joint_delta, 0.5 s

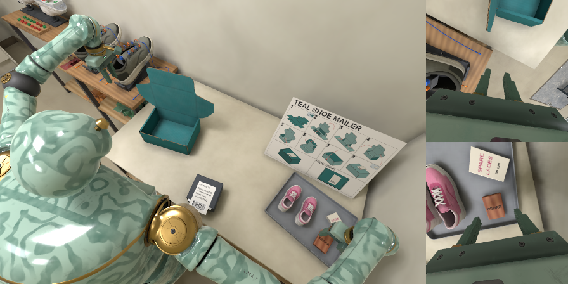R joints 122 111 -107 74 117 -105 23, 247 -738 76, 0 -1 -100, -44 -90 1, 73. L joints 113 42 -77 79 148 -142 2, 587 285 265, -1 0 -100, -100 2 1, 28. Torso joints 206. Base. Camera 70 -334 840, 50 15 -85, 30 -95 1

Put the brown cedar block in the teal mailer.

R541497383490457610462500 L498500501500499501499500 B500500500
